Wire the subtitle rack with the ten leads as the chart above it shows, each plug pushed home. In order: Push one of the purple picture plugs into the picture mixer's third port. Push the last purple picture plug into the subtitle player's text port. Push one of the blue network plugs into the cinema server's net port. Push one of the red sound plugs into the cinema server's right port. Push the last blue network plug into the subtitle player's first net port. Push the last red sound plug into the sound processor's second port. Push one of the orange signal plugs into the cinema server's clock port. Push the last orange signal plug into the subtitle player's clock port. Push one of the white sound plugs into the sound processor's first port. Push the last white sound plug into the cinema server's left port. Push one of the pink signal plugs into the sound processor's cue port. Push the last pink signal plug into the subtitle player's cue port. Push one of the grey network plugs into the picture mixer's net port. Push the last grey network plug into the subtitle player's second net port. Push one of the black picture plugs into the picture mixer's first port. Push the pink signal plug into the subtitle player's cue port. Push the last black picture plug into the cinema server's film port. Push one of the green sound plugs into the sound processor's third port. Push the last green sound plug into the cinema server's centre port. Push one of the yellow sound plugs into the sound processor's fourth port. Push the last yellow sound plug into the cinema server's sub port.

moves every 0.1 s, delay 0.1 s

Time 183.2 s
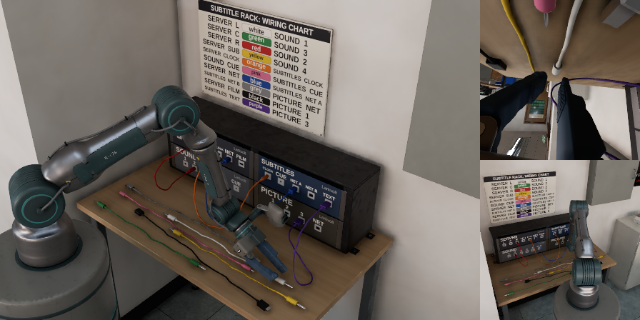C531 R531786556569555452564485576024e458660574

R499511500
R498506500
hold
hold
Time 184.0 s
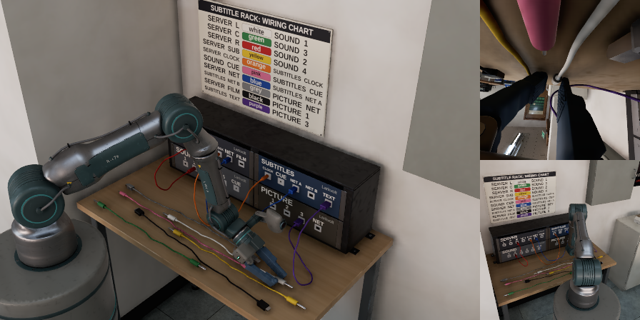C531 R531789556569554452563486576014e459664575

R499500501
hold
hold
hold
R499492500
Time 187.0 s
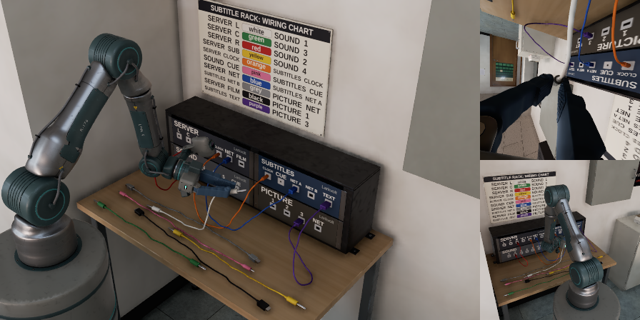C531 R493732601595523481522486596013e415625592

R472456537500490496500
R472456538500491496500
R471457539500490497500
R471458539500490497500
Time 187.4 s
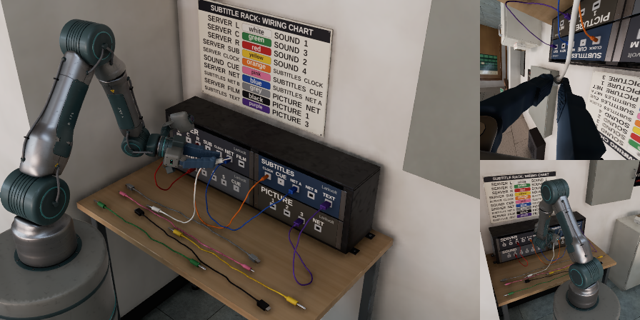C531 R483717615598519492510485598013e403617589

R471458539500490498500
R470459540500490498500
R469461541500489499500
R469463542500489499500
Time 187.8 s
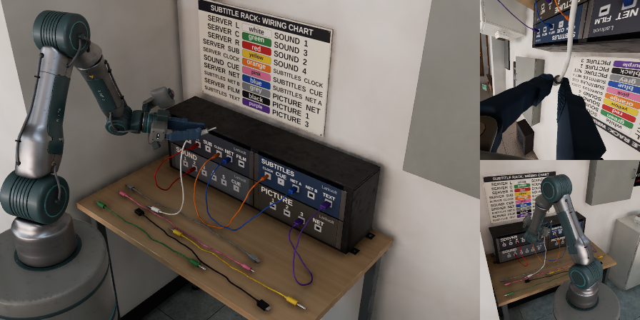C531 R470698633598516508494486599013e388607580

R468465543501489500500
R467469544501489501500
R465474545500489501500
R463483547500489501500
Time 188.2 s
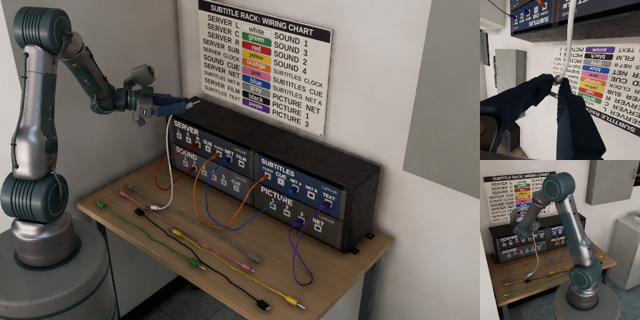C531 R456686652596517522480485597013e380604575

R462493548500489501500
R463508545500489502500
R466522541499489503500
R471537534499488503500
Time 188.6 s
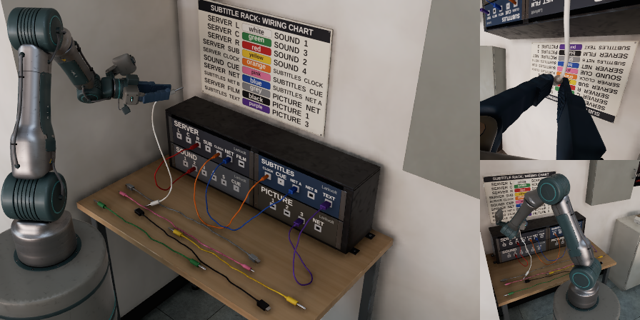C531 R443687668592519534469485594013e377605579

R476548527499488504500
R482556519498488504500
R486559514498489505500
R490562510497488505500
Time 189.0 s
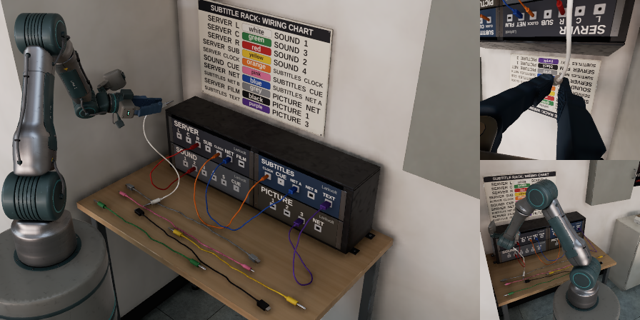C531 R433710680584525549453485587013e375615595

R493562508497488505500
R496562506496488506500
R497562505496489506500
R499561505496489506500
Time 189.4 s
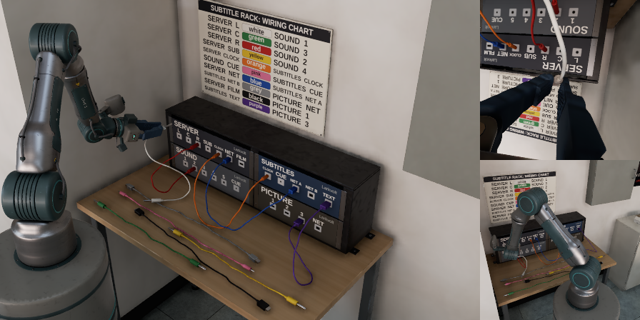C531 R430735684573533560441486580013e379626607

R501561505495489506500
R504559505495489506500
R506558506494488506500
R510556510494488507500
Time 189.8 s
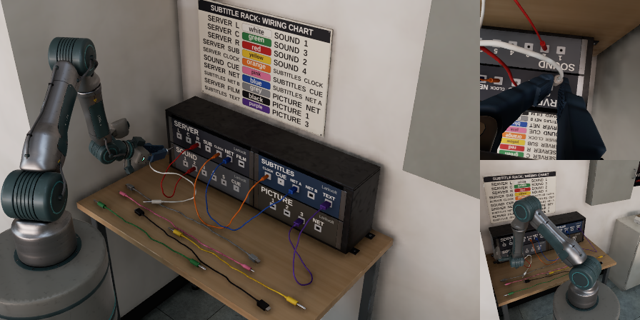C531 R431757686562541567432486572013e384636616

R514552514493489507500
R516538516494490506500
R515522516495492504500
R510508510497495503500
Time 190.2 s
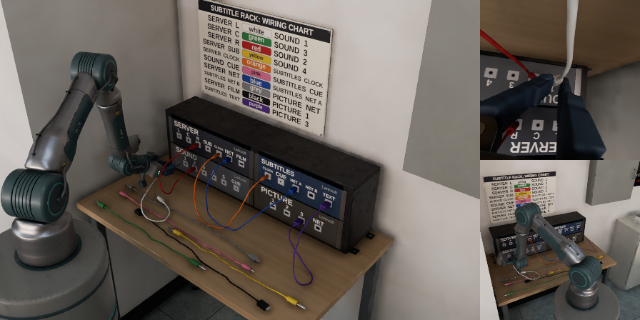C531 R437777693547553571423486562013e398651622

hold
hold
hold
hold
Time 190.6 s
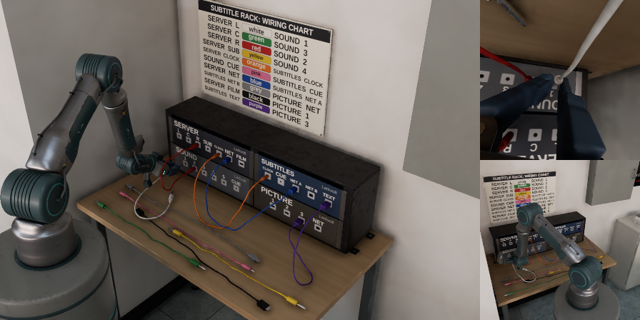C531 R438778694545554571422485561013e399651621

hold
hold
hold
R501499499
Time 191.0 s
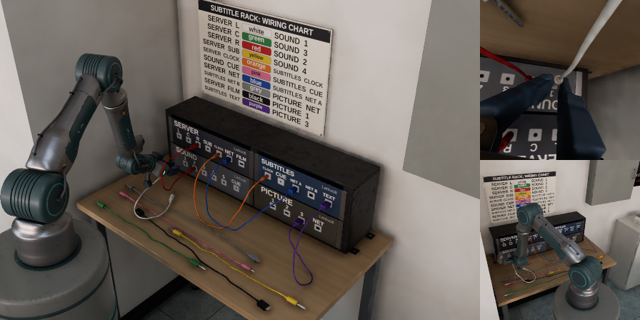C531 R438778694545554571422485561013e399651621

hold
hold
hold
hold
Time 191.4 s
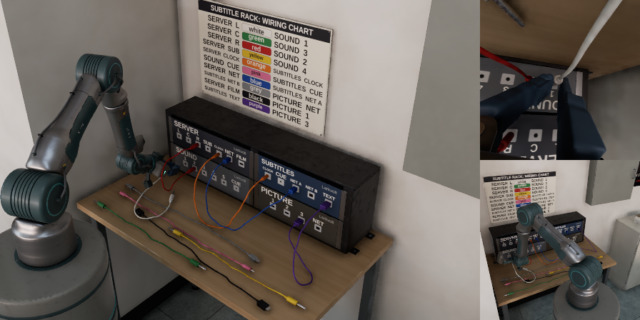C531 R438778694545554571422485561013e399651621

hold
hold
hold
hold
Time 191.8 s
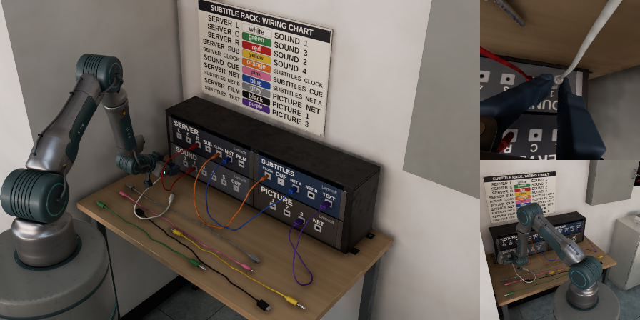C531 R438778694545554571422485561013e399651621

R501498499
R502498500
R504498501
R504499503
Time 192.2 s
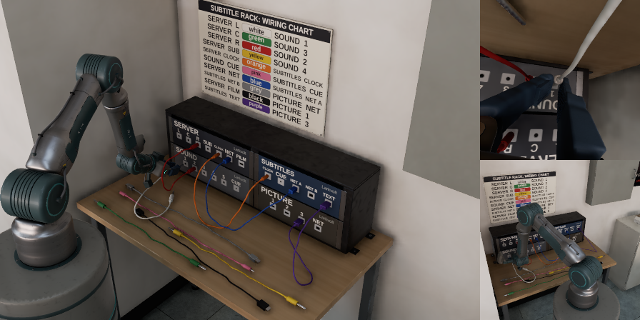C531 R439778694545554571422485561013e400651621

R504499504
R504499504
R504498503
R504498503
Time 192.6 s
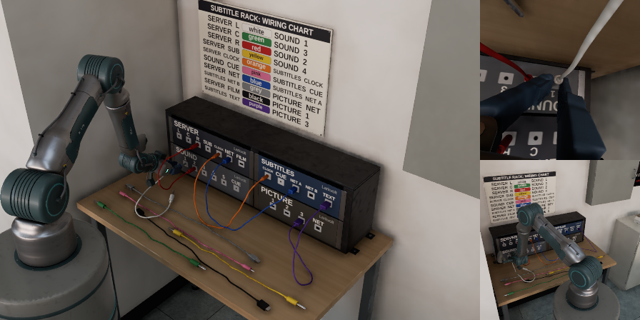C531 R440778696545554571422485561013e401652621

R504498503
R504498503
hold
hold
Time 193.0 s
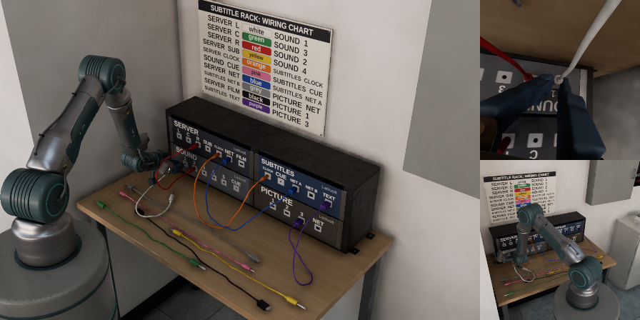C531 R442778697545554571422485561013e401652621

hold
R501498500
R503498502
R504498504
R505498505
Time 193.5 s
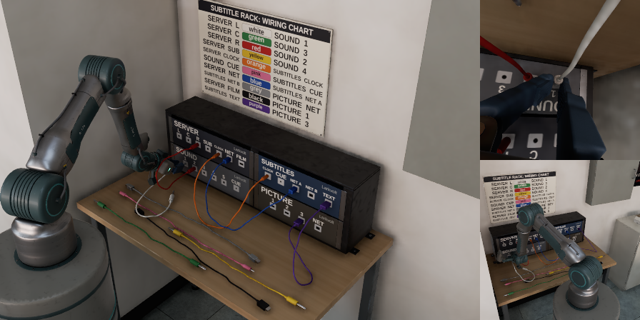C531 R442778698545555571422485561013e401652621

R506498506
R507498506
R506498506
R507497506
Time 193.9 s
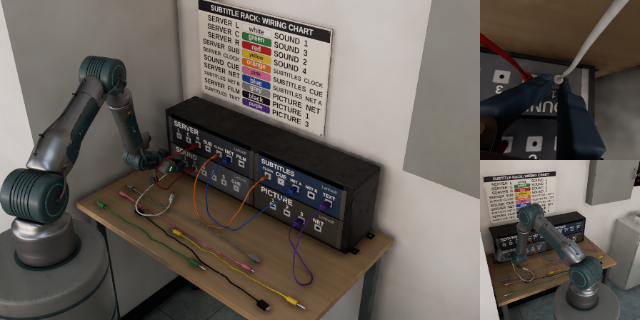C531 R443778699545555570422485561013e402653621

R508497508
R509496509
R510496510
R508496507
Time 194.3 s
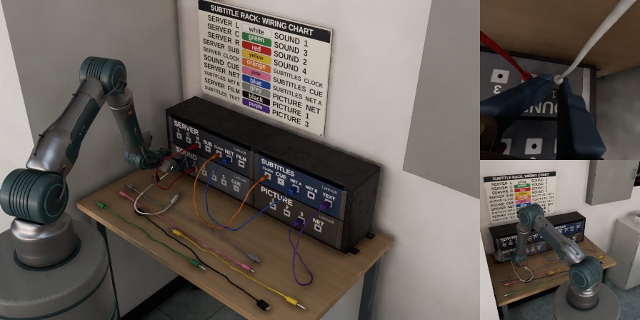C531 R444778701545556570422485561013e403654621

hold
hold
R502497501502500499510
R499497499
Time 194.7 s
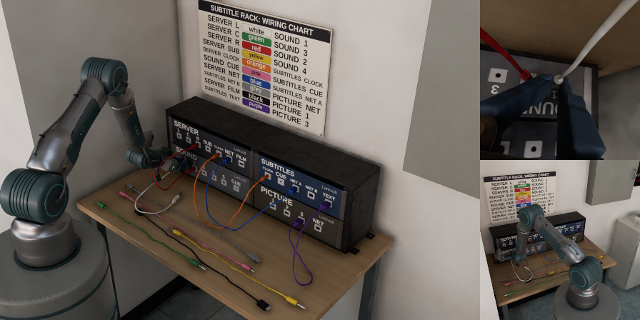C531 R445778701545555570422485561013e403654622

R498498499
R499498499
hold
R498497497
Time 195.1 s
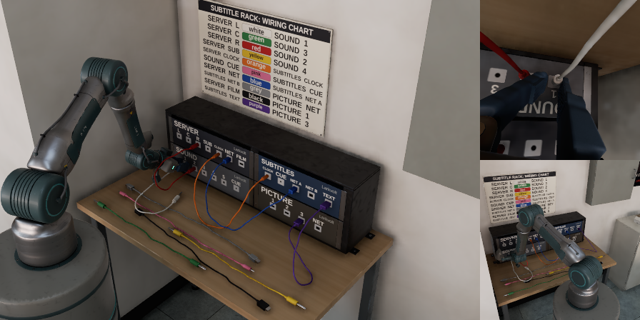C531 R445778701545554571422485561023e403654622

R491494490
R482490480
R472486468499500500500
R465485460497500502500
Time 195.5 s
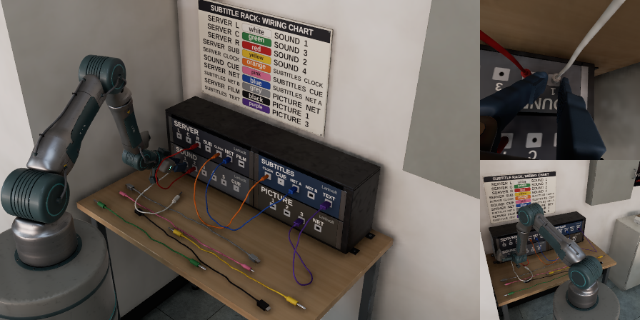C531 R440775696545554571422485561023e399649620

R463484456493499506500
R462485455488498510500
R463483455485497512500
R466481456485496511500
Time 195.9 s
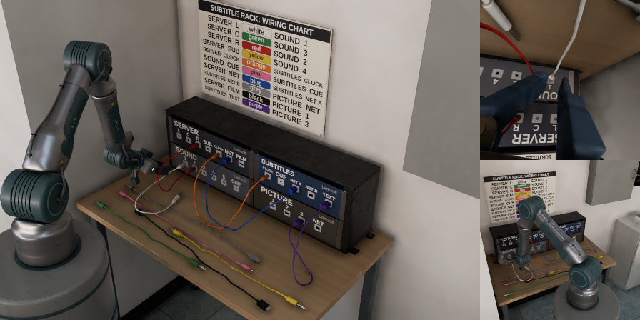C531 R425769679539565565422485561023e392632611

R483480461490494507500
R505484467496491503500
R528495475499489501500
R542506483500488500500
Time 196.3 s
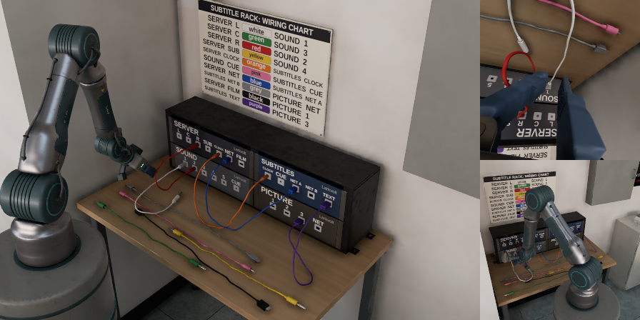C531 R420763664527575561418485555023e396622600

R546517489501488500500
R541523491501488500500
R527525493501490500500
R513522496501492500500
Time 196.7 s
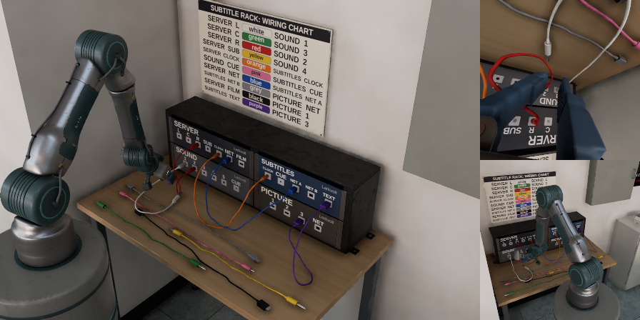C531 R437770660516574565410485540023e415631599

R503513499
hold
R499499500
hold
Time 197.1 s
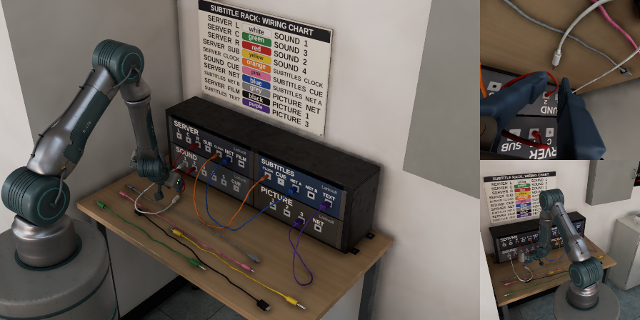C531 R439775660513574567408484535023e418634600

hold
hold
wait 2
R500510504508501497500
R502520508515502494500
